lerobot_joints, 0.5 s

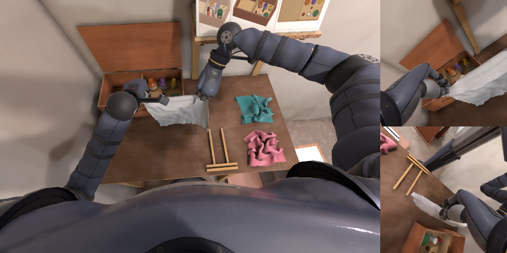R joints 68 37 -80 94 103 -81 -120, 469 -95 270, 28 28 -92, -94 26 -21, 0, tips 18 50 124, 27 54 127, 5 39 118, -10 42 56, -22 41 51. L joints 9 19 -31 128 -6 -86 35, 476 126 271, 20 0 -98, -98 1 -20, 0, tips 14 -38 126, 24 -50 126, 6 -53 126, -10 -43 56, -22 -42 51. Torso joints 892. Base. Head -6 66. Camera 110 -8 780, 41 -4 -91, -10 -99 0
{"right_j1.pos": 68.5, "right_j2.pos": 36.8, "right_j3.pos": -80.3, "right_j4.pos": 94.1, "right_j5.pos": 102.9, "right_j6.pos": -81.2, "right_j7.pos": -120.1, "right_grip.pos": 0, "right_thumb_x.pos": 17.6, "right_thumb_y.pos": 50.4, "right_thumb_z.pos": 123.6, "right_index_x.pos": 26.7, "right_index_y.pos": 54.1, "right_index_z.pos": 126.8, "right_middle_x.pos": 5.0, "right_middle_y.pos": 38.8, "right_middle_z.pos": 118.4, "right_ring_x.pos": -9.9, "right_ring_y.pos": 42.5, "right_ring_z.pos": 55.8, "right_little_x.pos": -21.8, "right_little_y.pos": 41.5, "right_little_z.pos": 50.9, "left_j1.pos": 9.1, "left_j2.pos": 19.2, "left_j3.pos": -30.5, "left_j4.pos": 128.4, "left_j5.pos": -5.6, "left_j6.pos": -85.6, "left_j7.pos": 35.3, "left_grip.pos": 0, "left_thumb_x.pos": 14.5, "left_thumb_y.pos": -37.8, "left_thumb_z.pos": 125.9, "left_index_x.pos": 24.1, "left_index_y.pos": -50.4, "left_index_z.pos": 125.8, "left_middle_x.pos": 5.8, "left_middle_y.pos": -52.8, "left_middle_z.pos": 125.9, "left_ring_x.pos": -9.9, "left_ring_y.pos": -43.3, "left_ring_z.pos": 55.8, "left_little_x.pos": -21.9, "left_little_y.pos": -41.6, "left_little_z.pos": 50.7, "t1.pos": 892.2, "forward.pos": 0.0, "left.pos": 0.0, "turn_left.pos": 0.0, "pan.pos": -5.7, "tilt.pos": 65.8}

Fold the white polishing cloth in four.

{"right_j1.pos": 63.4, "right_j2.pos": 35.4, "right_j3.pos": -84.6, "right_j4.pos": 98.5, "right_j5.pos": 96.9, "right_j6.pos": -73.7, "right_j7.pos": -116.1, "right_grip.pos": 0, "right_thumb_x.pos": 22.3, "right_thumb_y.pos": 92.4, "right_thumb_z.pos": 95.2, "right_index_x.pos": 16.1, "right_index_y.pos": 26.2, "right_index_z.pos": 113.0, "right_middle_x.pos": 4.3, "right_middle_y.pos": 30.3, "right_middle_z.pos": 111.9, "right_ring_x.pos": -10.0, "right_ring_y.pos": 42.7, "right_ring_z.pos": 55.6, "right_little_x.pos": -21.3, "right_little_y.pos": 41.3, "right_little_z.pos": 51.1, "left_j1.pos": -2.7, "left_j2.pos": 25.3, "left_j3.pos": -28.6, "left_j4.pos": 129.8, "left_j5.pos": -6.6, "left_j6.pos": -75.9, "left_j7.pos": 38.4, "left_grip.pos": 0, "left_thumb_x.pos": 15.6, "left_thumb_y.pos": -54.0, "left_thumb_z.pos": 120.9, "left_index_x.pos": 22.6, "left_index_y.pos": -44.6, "left_index_z.pos": 123.6, "left_middle_x.pos": 5.6, "left_middle_y.pos": -46.7, "left_middle_z.pos": 123.0, "left_ring_x.pos": -10.1, "left_ring_y.pos": -43.1, "left_ring_z.pos": 55.6, "left_little_x.pos": -21.2, "left_little_y.pos": -40.8, "left_little_z.pos": 51.4, "t1.pos": 892.9, "forward.pos": 0.1, "left.pos": 0.0, "turn_left.pos": 0.0, "pan.pos": -5.7, "tilt.pos": 65.8}
